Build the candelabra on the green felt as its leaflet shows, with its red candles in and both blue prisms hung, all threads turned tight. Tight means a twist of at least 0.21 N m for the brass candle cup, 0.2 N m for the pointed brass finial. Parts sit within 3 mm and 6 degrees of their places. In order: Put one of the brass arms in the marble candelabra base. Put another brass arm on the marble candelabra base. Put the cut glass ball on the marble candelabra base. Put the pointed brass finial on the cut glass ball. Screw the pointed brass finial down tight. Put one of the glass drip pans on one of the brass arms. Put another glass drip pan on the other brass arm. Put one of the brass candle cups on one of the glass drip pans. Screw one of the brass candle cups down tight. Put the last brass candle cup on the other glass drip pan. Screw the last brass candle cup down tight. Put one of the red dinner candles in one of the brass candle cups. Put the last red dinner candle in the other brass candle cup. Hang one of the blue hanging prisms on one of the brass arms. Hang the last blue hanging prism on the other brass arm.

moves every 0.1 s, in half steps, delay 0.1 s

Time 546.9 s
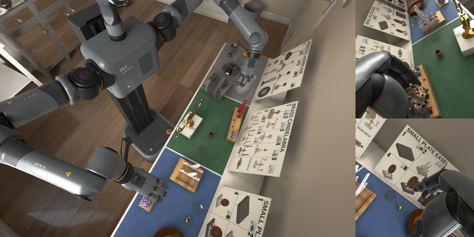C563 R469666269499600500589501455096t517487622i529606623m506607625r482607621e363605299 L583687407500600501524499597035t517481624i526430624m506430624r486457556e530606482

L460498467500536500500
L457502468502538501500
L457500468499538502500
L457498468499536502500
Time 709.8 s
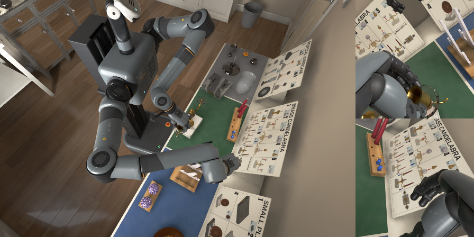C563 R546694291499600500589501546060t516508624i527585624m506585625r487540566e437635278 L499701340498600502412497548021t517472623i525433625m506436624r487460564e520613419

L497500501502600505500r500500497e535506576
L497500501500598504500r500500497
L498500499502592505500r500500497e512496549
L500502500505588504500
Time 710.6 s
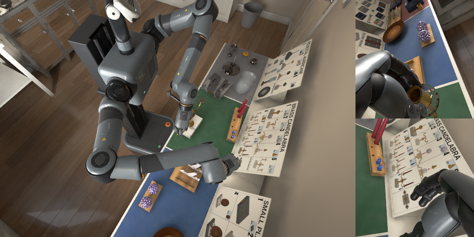C563 R545694290499600500589501546060t516508624i527585624m506585625r487540566e437635278 L499700340499600506522495597021t517473623i525434624m506437624r487459557e525608437

L498498499503572503500e557640509
L500498500503580503500e537634490
L500498500503588503500
L500500500503596503500
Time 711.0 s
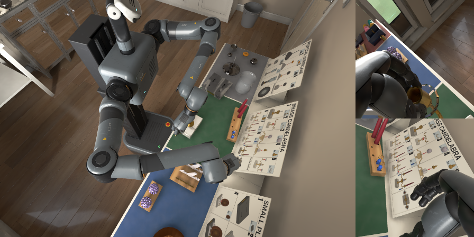C563 R546694291499600499589501546060t516508624i527585624m506585625r487540566e437635278 L500701340501600506569495572021t517473623i525434624m506437624r487458557e534633438

L500500500503600503500
L500500500503598503500e470530418
L500500500501568503500
L500500500502528501500
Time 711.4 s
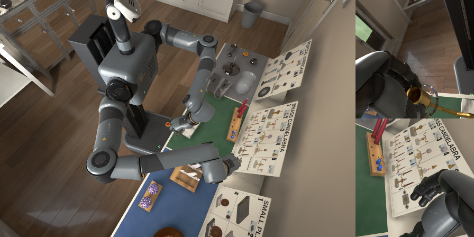C563 R546694290499600500589501546060t516508624i527585624m506585625r487540566e437635278 L499701340503600506599497510021t517473623i525434624m506437624r487458557e531645424

hold
L501498503
hold
hold
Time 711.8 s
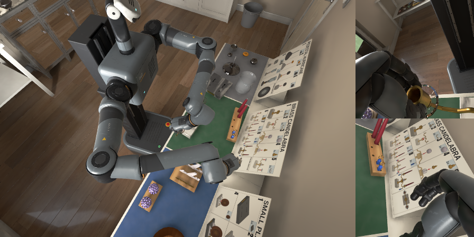C563 R546694291499600500589501546060t516508624i527585624m506585625r487540566e437635278 L499701340503600506600497504021t517473623i525434624m506437624r487458557e530645421

L502500501499482497500t501493499i500504499m500502499
L501500503499462497500t500499500i500501500m500501500
L500500504499434497500t500501500i500499500m500499500e522476555
L500500504497408497500t501501500i500498500m500499500
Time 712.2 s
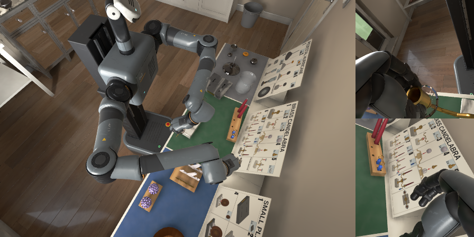C563 R546694290499600500589501546060t516508624i527585624m506585625r487540566e437635278 L499701340503600507597496523023t516474623i525433625m506436624r487458557e531645424

L500500504497396497500t501502500i500498500m500498500
L499500502497398497500t501502500i500497500m500498500e502416557
L499502502497410497500i500498500m500499499e485396535
L499502502497422497500i500499500m500500499
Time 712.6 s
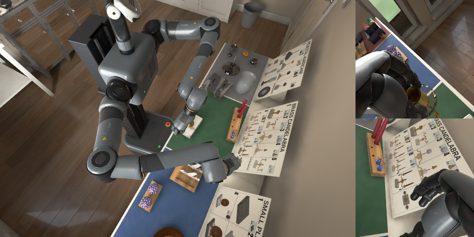C563 R546693291499600500589501546060t516508624i527585624m506585625r487540566e437635278 L500701341501600507556494583028t517476623i526430625m506432625r487458557e534632438

L499500502496428498500m500501499e484446513
L497498501496428498500e508512517
L497498501494426498500e521560511
L500500500495420496500m500501500
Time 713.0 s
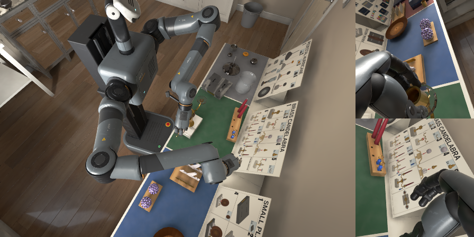C563 R546693290499600500589501546060t516508624i527585624m506585625r487540566e437635278 L499701341498600506504494600029t517476623i526430625m506432624r487458557e532622441

L500500500497408497500
L498500499497400497500
L496500498496396494500m500498500r500501503
L498500499496396494500m500497500r500501505e470498413
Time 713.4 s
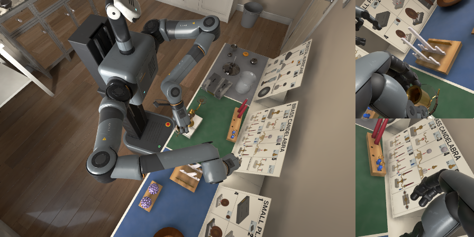C563 R546694291499600500589501546060t516508624i527585624m506585625r487540566e437635278 L499701341496600503439495579029t517477623i526430625m506433624r487458557e533630436

L500500500498398495500r500501505e460486411
L500500500500398496500r500501505e455492413
L498500499500396496500m500499501r500501504e447488416
L499500502502396494500r500500504e429454422
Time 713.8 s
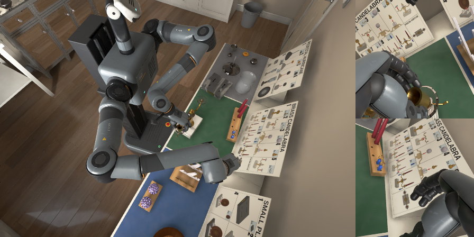C563 R546694291499600500589501546060t516508624i527585624m506585625r487540566e437635278 L499701340498600499401498513030t517477623i526430625m506430624r487460563e526629418

L499500502502398494500e411428427
L497498501500414496500
L497496501501452498500e470492474
hold
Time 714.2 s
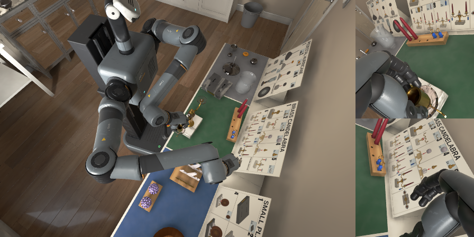C563 R545693290499600500589501546060t516508624i527585624m506585625r487540566e437635278 L499701340501600498414500448031t517477623i526430625m506429625r487459566e511620404

hold
hold
L498500499500506500500t500496500i500504500m500505500e496492500
L498500499500516500500i500505500m500506500e496484505
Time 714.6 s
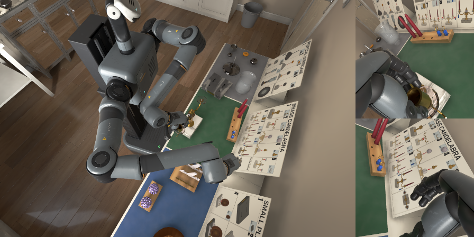C563 R546694291499600500589501546060t516508624i527585624m506585625r487540566e437635278 L499701340501600499415500447031t517477623i526430625m506429625r487459566e510620403

L499500502502532501500t500496500i500505500m500506500
L501500503501550503500t500501500i500505500m500506500
L502498501501572503500t499500500i500501500m500501500e525478539
L500500500501590503500t500495499i500502499m500502499
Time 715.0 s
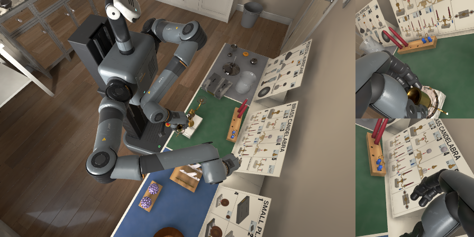C563 R546694290499600500589501546060t516508624i527585624m506585625r487540566e437635278 L499701340500600499403500475024t517476624i525435625m506436625r487459566e511616406

L497500501502598505500t500488498i500503499m500502498r500500497
L497500501502598505500t501486497i500505499m500505498e541486572
L500500500502598505500t500488497m500505498r500500497
L500500500502600505500t500488497i499507498m500507498r500500497e541500581
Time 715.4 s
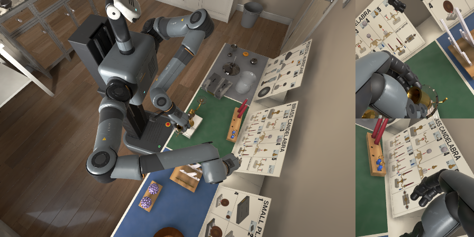C563 R546694291499600500589501546060t516508624i527585624m506585625r487540566e437635278 L499701340498600502411497546022t517473623i525434625m506435625r487459564e519612419

L500500500502600505500
L500500500502598505500r500500497e527506568
L502500501502594505500
L502502501502588505500r500499497e498480530
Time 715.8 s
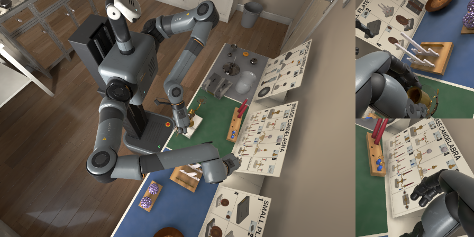C563 R546694291499600500589501546060t516508624i527585624m506585625r487540566e437636278 L499701341498600505467495594021t517473623i525435625m506436625r487459560e526613434

L502502501502576505500
L504500502503564503500
L503500499503556503500r500499498e513522501
L501500498503558503500e546584513
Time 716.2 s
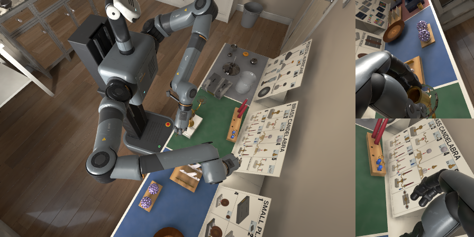C563 R545694290499600500589501546060t516508624i527585624m506585625r487540566e437635278 L499700340500600506521494598021t517473623i525434625m506436625r487458558e524608437

L501498498502568505500e558634512
L501498498502576505500e543638497
L500498500502586505500
L500500500503594503500
